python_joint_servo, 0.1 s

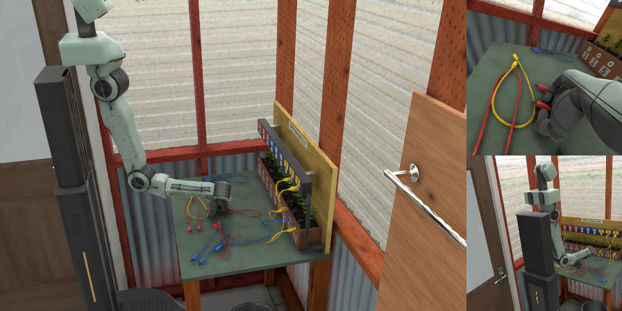R joints 21 5 84 40 -100 -71, 445 4 -3, -30 17 -94, 50 87 0, 10, tips 23 36 128, 24 77 130, 8 52 90, -13 48 79. Torso joints 785. Base. Camera 235 -1622 1121, 17 88 -45, 98 -20 -2
arm.servo_j([0.371, 0.093, 1.465, 0.702, -1.742, -1.244])
arm.gripper.move(0.010)
arm.move_thumb(0.023, 0.036, 0.128)
arm.move_index(0.024, 0.077, 0.130)
arm.move_middle(0.008, 0.052, 0.090)
arm.move_ring(-0.013, 0.048, 0.079)
torso.move(0.785)
base.move(0.000, 0.000, 0.000)

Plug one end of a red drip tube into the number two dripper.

arm.servo_j([0.372, 0.092, 1.471, 0.704, -1.747, -1.241])
arm.gripper.move(0.003)
arm.move_thumb(0.023, 0.040, 0.128)
arm.move_index(0.024, 0.073, 0.130)
arm.move_ring(-0.013, 0.048, 0.080)
